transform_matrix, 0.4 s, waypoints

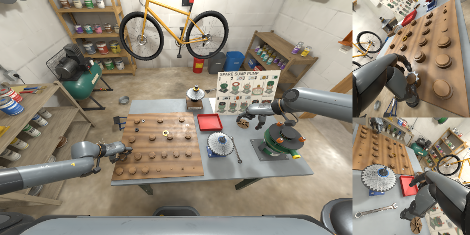R 503 -357 208, 0 -1 -100, 61 80 -1, 50, tips 16 1 124, 28 91 125, 6 44 75, -13 40 66. L 407 298 27, 0 1 -100, -69 73 1, 25, tips 17 -18 108, 26 -74 109, 6 -44 69, -13 -40 62. Base. Head 0 50. Camera 126 0 707, 64 0 -77, 0 -100 0
right matrix: -0.795 0.607 -0.003 0.503 0.607 0.795 -0.008 -0.357 -0.003 -0.008 -1.000 0.208; gripper: 0.050; thumb: 0.016 0.001 0.124; index: 0.028 0.091 0.125; middle: 0.006 0.044 0.075; ring: -0.013 0.040 0.066
left matrix: -0.727 -0.686 0.003 0.407 -0.686 0.727 0.011 0.298 -0.009 0.006 -1.000 0.027; gripper: 0.025; thumb: 0.017 -0.018 0.108; index: 0.026 -0.074 0.109; middle: 0.006 -0.044 0.069; ring: -0.013 -0.040 0.062
base: 0.000 0.000 0.000
head: -0.001 0.880

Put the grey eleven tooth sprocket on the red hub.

right matrix: -0.795 0.607 -0.003 0.504 0.607 0.795 -0.008 -0.357 -0.002 -0.008 -1.000 0.208; thumb: 0.017 0.002 0.124
left matrix: -0.728 -0.686 0.002 0.407 -0.686 0.728 0.012 0.298 -0.010 0.007 -1.000 0.033; gripper: 0.010; thumb: 0.017 -0.021 0.106; index: 0.026 -0.071 0.108; middle: 0.006 -0.044 0.068; ring: -0.013 -0.042 0.060
head: -0.003 0.880
